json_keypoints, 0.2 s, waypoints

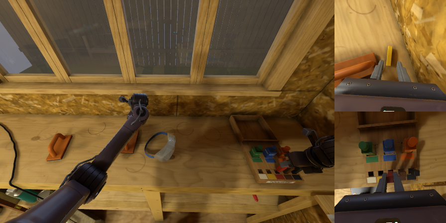R 386 -503 1106, 26 -1 -97, -2 -100 0, 16. L 674 187 1087, 33 31 -89, 89 -43 18, 34. Base. Head 0 43. Camera 138 -3 1645, 73 0 -68, 0 -100 0
{"right": {"points": [354.8, -501.6, 1221.4, 386.3, -484.7, 1105.5, 385.5, -520.4, 1105.5]}, "left": {"points": [634.5, 149.9, 1194.8, 697.8, 175.0, 1092.3, 649.6, 198.4, 1082.7]}, "base": [0.0, 0.0, 0.000], "head": [-0.001, 0.751]}

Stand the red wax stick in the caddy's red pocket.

{"right": {"points": [355.2, -501.9, 1218.2, 386.6, -486.4, 1102.3, 385.9, -519.2, 1102.4]}, "left": {"points": [645.1, 148.9, 1185.3, 702.1, 173.6, 1079.1, 653.6, 197.4, 1072.6]}, "base": [-0.1, -0.1, 0.000]}
